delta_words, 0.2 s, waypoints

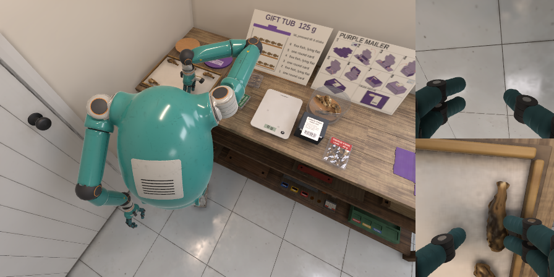R -118 878 815, -2 100 1, -36 0 -93, 39, tips 0 -29 145, 12 27 147, -12 28 146. L -455 1338 221, 10 95 -31, 64 17 75, 39, tips 0 29 146, 12 -28 146, -12 -28 146. Base. Camera 1678, -2 86 51, 100 3 0

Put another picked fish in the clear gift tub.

R right 2 down 12 away 2 tipaway 0 close 1t500500500i500500500m500500500 L up 1 near 1 tipaway 0 close 1t500500500i500500500m500500500 B500500500
